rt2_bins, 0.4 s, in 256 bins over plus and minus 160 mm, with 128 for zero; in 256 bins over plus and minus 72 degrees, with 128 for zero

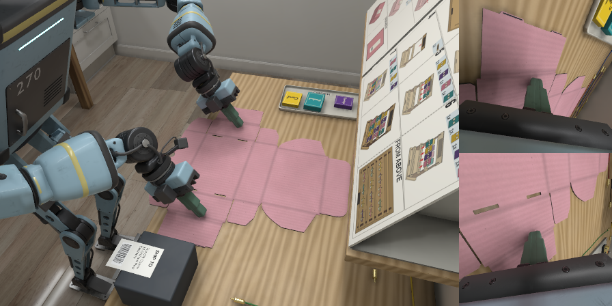R 611 -214 17, 59 -1 -81, 81 -1 59, 0. L 613 113 17, 59 -1 -80, 80 0 59, 0. Base. Camera 838 -690 682, -22 69 -69, 96 27 -3

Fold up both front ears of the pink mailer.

0 119 159 133 128 128 128 255 120 159 131 128 128 128 255 128 128 128
